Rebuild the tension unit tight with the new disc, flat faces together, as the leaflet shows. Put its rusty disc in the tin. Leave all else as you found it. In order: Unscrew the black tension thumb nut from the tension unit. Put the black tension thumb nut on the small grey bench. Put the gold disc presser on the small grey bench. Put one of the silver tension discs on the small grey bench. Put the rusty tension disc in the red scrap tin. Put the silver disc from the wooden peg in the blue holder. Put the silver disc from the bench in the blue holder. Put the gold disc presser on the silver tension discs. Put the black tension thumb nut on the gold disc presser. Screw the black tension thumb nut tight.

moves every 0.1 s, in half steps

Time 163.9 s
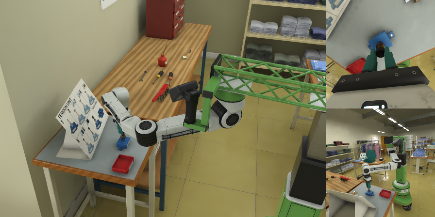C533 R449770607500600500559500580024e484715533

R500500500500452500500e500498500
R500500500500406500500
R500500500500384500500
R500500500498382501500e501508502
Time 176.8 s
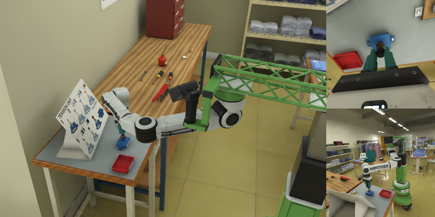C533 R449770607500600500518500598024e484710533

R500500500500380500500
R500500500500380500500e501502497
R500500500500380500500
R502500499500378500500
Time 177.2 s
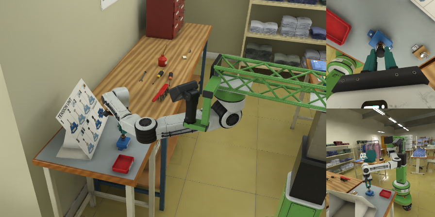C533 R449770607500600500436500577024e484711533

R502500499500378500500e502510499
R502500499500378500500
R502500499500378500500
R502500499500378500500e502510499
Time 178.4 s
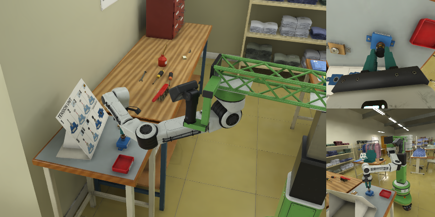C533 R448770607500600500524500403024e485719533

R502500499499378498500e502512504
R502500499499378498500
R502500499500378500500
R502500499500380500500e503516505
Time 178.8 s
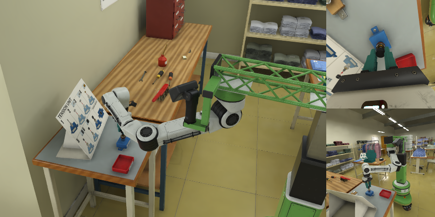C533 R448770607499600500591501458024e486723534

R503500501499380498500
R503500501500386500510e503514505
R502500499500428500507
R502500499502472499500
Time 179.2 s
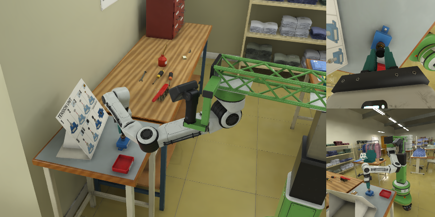C533 R448770607499600500595501530024e486725535

hold
hold
hold
hold
hold
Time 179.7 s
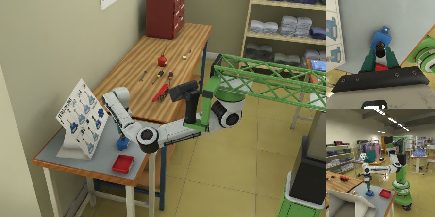C533 R449770607500600500595500533031e486726535

R500498500500550500500
R500498500498600501500
R500500500498620501500e494474496
R500500500500622500500
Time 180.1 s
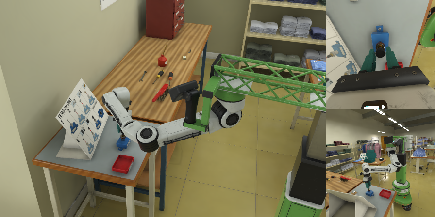C533 R449770607500600500597500476031e486723534

R500498500500622500500
R501498502500622500500e497482497
R501500502500622500500
R499500498499620498500
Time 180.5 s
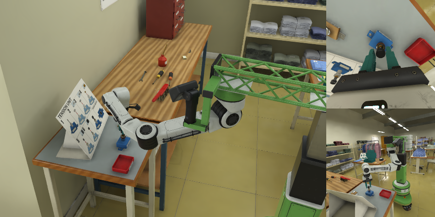C533 R449770607500600500542500409031e485719534

R500500500499620498500e497484499
R500498500500622500500
R502498499500622500500
R500500500500622500500e498486496
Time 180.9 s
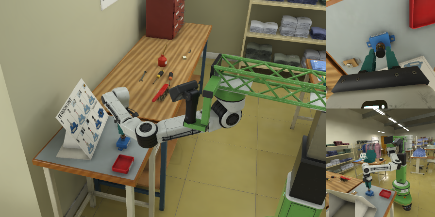C533 R449770607500600500456500410031e485717533

R501500502500622500500
R500498500500622500500e499488498
R500498500500622500500
R500498500500620500500e500488496
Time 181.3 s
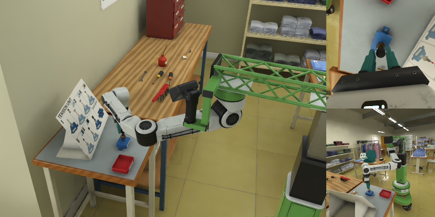C533 R448770607500600500402500479031e484714533

R502500499500620500500
R502500499500622500500e498484496
R500500500500622500500
R500498500500622500500
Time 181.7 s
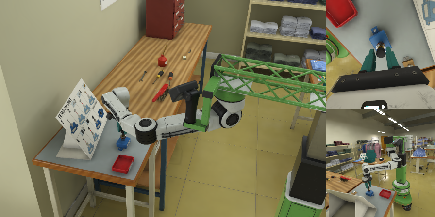C533 R449770607500600500422500562031e484712533

R500500500500622500500e501494497
R500500500500622500500
R500498500500622500500e499488498
R500500500500612500482
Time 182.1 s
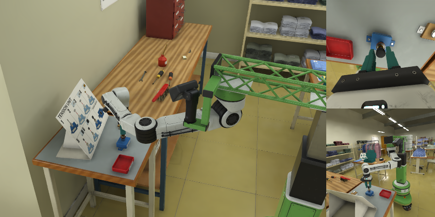C533 R449770607500600500500500600031e484710533

R500498500500572500500
hold
hold
hold
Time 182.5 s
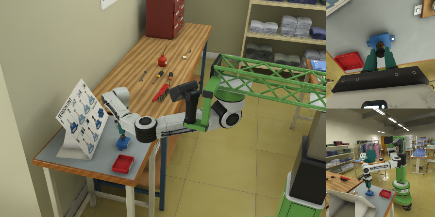C533 R449770607500600500531500595024e484710533

hold
hold
hold
R500500500500452500500
R500500500500402500500e500502500
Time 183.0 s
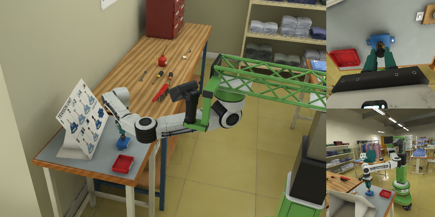C533 R449770607500600500508500600023e484710533

R500500500500380500500
R502500499500378500500
R502500499500378500500e502508499
R502500499500378500500
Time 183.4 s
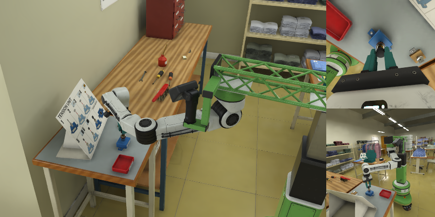C533 R448770607500600500427500569023e484712533

R502500499500378500500e502508499
R502500499500378500500
R502500499500378500500e500504500
R502500499500378500500
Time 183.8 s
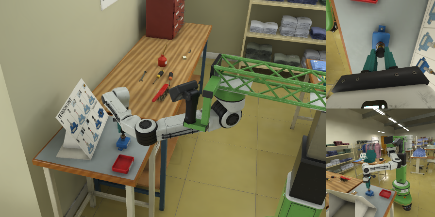C533 R448770607500600500401500486023e484713533

R502500499500380500500
R502500499500380500500e503514501
R502500499500378500500
R502500499502378499500e501510502
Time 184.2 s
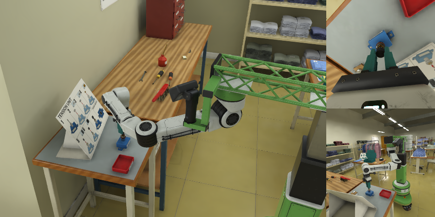C533 R448770607499600500439499421023e484716533

R502500499502378499500
R502500499502378499500
R502500499502378499500e503516501
R502500499502378499500
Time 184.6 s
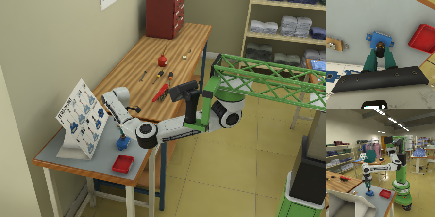C533 R448770607500600500534500406023e485719534

R502500499502378499500e503514501
R502500499502378499500
R502500499500378500500
R502500499500378500500e503516503
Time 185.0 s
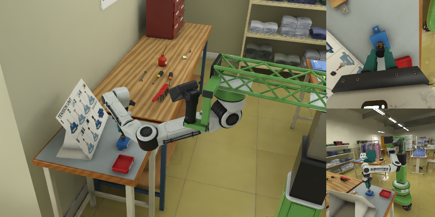C533 R448770607500600500595500468023e485722535

R502500499500378500500
R502500499500388500510
R502500499501428502508
hold
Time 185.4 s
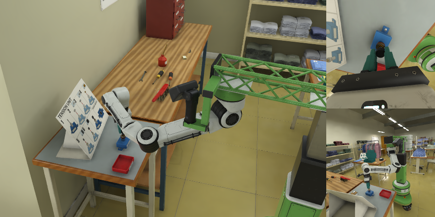C533 R449770607500600500595500532029e486726535

R500500500500496500500
Re497492499
hold
hold
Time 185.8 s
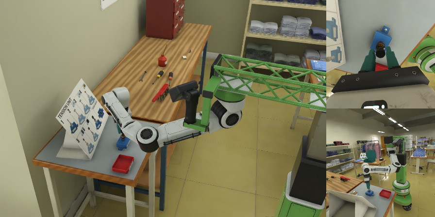C533 R449770607500600500595500532031e486725535

hold
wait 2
R502498499500544500500
R502498499500590500500
R500500500500610500500e497478493
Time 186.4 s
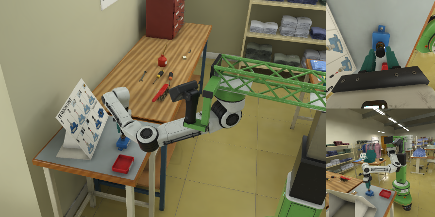C533 R449769607500600500600500501031e486724535

R501500502500610500500
R500498500500610500500
R500500500500612500500
R500500500500612500500e497482495
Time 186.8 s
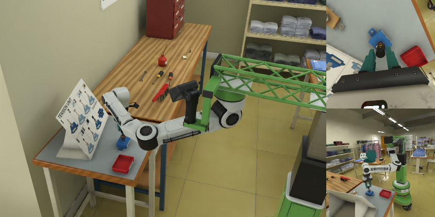C533 R448770607500600500561500421031e485721534

R500498500500610500500
R500498500500610500500
R500500500500612500500e497486499
R502498499500612500500
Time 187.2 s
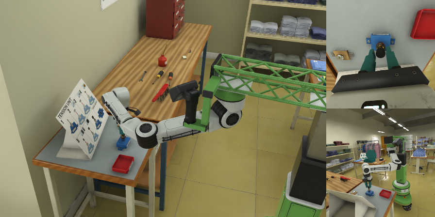C533 R448770607500600500484500401031e485718533

R502498499500610500500
R501500502500610500500e497486499
R500500500500610500500
R500498500500612500500
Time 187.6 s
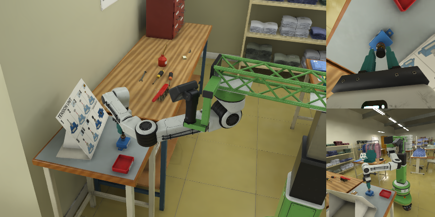C533 R449770607500600500418500443031e484715533

R500498500500612500500e498488501
R500500500500610500500
R502500499500610500500
R502500499500610500500e499492498
